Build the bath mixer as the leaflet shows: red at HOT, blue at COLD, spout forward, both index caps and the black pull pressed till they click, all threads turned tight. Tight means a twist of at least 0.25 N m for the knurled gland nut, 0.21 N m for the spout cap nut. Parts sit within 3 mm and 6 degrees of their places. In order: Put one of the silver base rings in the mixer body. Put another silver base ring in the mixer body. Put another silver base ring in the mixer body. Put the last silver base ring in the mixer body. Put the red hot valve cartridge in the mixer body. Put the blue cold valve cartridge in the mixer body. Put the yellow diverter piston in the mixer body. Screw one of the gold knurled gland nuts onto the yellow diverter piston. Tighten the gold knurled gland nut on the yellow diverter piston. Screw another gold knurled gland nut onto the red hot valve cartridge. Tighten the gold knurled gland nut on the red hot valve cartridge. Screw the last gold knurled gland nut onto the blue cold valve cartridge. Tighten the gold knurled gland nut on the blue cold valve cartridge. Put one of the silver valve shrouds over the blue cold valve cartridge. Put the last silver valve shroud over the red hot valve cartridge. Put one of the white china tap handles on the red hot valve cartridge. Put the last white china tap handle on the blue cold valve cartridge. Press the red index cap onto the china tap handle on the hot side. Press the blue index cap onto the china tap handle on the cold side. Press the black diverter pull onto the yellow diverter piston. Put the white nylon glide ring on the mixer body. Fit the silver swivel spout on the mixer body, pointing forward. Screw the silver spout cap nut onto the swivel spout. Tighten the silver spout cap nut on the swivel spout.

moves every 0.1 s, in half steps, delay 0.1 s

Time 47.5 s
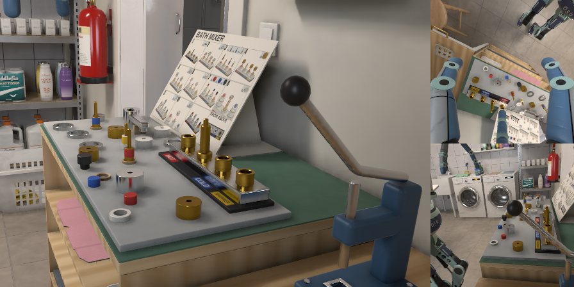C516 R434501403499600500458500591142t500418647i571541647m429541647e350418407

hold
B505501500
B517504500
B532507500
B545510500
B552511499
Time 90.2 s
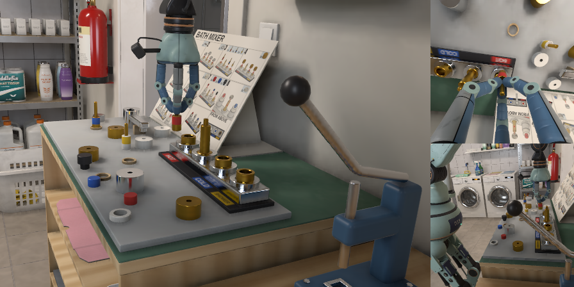C516 R484548481500600500490500600002t500491646i508505647m492504646e412445452

R535506513
R520506507
hold
Ri485490489m515491490
hold
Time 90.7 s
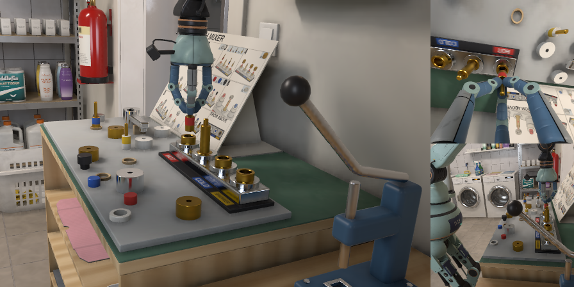C516 R490549483500600500490500600002t500491646i508505647m492504646e416450454

hold
R498508498
R498516498
R498518498
R500520500
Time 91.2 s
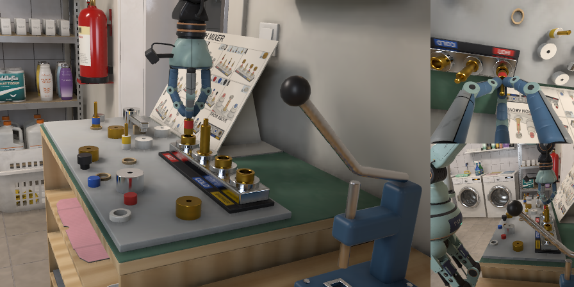C516 R489551483500600500490500600003t500491646i508504646m492504646e416450454

R500528500
R500534500
R500524500
hold
hold
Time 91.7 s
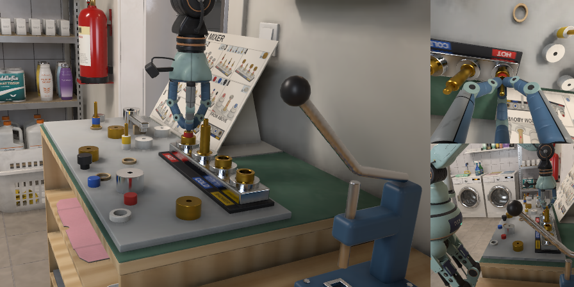C516 R489557483500600500490500600002t500491646i508504646m492504646e418453454

Rt500510495i489492493m511493493
Rt500503499i496497498m504498498
Rt500499500i501501500m499500500
Rt500497500i503502500m497501500
Rt500496500i503502500m497502500
hold
Rt500498500
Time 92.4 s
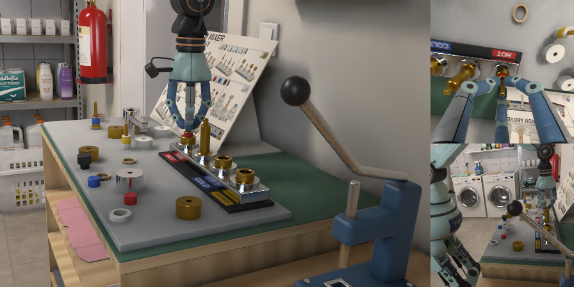C516 R489557483500600500490500600010t500487647i511506647m489506646e418453454

hold
Ri501500500
Rm499500500
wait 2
R500470500
R500442502
R496438504
R490450506t500497500i502502500m498502500
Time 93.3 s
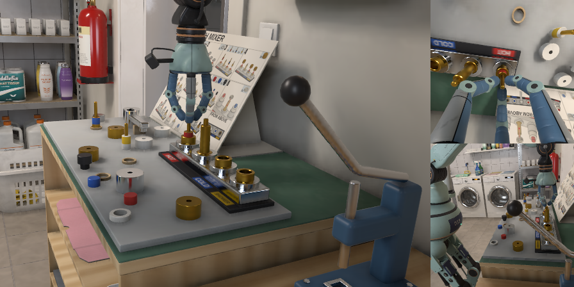C516 R489551483500600500490500600013t500486647i512507647m487507647e416450454

R481470517
R467492529
R446506546
R426510559
R421510565
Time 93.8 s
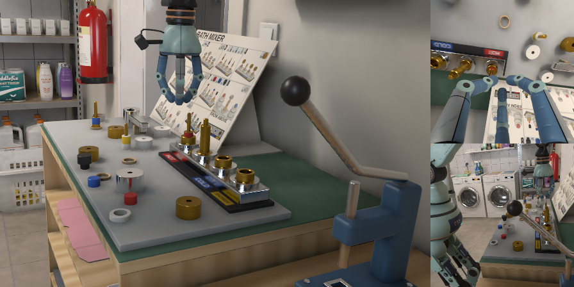C516 R482545490500600500490500600018t500483647i514509647m485509647e410445455

R417510569
R417510569
R419510567
R419510567
R419510567
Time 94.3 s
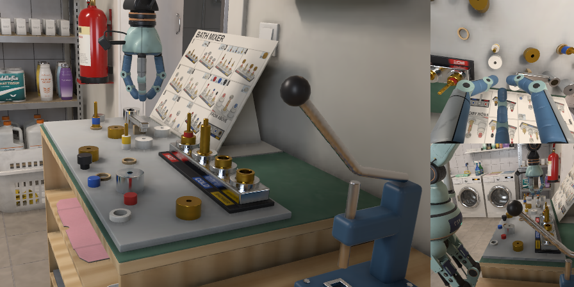C516 R459547508501600500490500600018t500483647i514509647m485509647e400440463

R417510569
R417510569
R419510565
R423510563
R438510551
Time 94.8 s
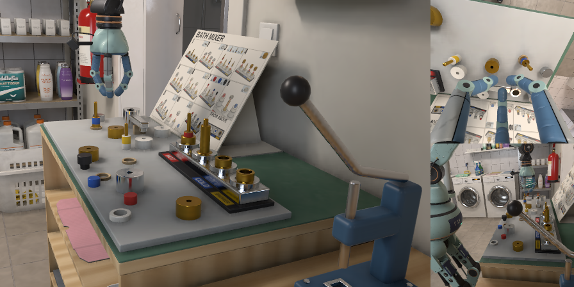C516 R437550527501600499490501600018t500483647i514509647m485509647e392439471

R457512536
R479508519
hold
R500500500
hold
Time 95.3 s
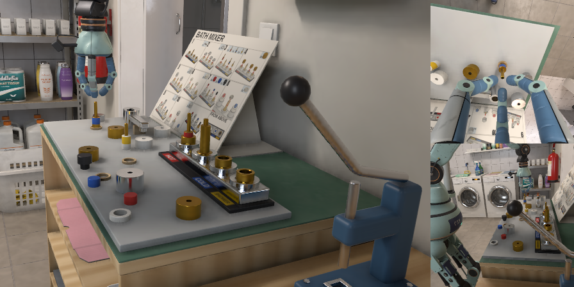C516 R427552535501600500490500600018t500483647i514509647m485509647e388440476

R500502500
R500516500
R500532500
R500538500
R500538500t500505500i495497500m504497500
